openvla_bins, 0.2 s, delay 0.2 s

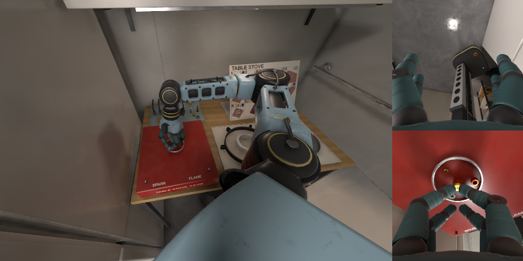R -100 55 554, -9 79 61, 90 32 -29, 3, tips 18 -10 131, 19 9 130, -19 10 131, -19 -10 131. L -376 445 -52, -1 73 68, -28 -65 70, 112, tips 19 66 131, 19 -66 131, -19 -66 131, -19 66 131. Base. Head -50 47. Camera 1396, 0 -68 -74

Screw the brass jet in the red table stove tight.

127 124 132 128 187 193 0 128 131 127 128 123 126 128 123 126 128 133 126 128 128 128 128 128 128 255 128 128 128 128 128 128 128 128 128 128 128 128 128 128 128 128 128
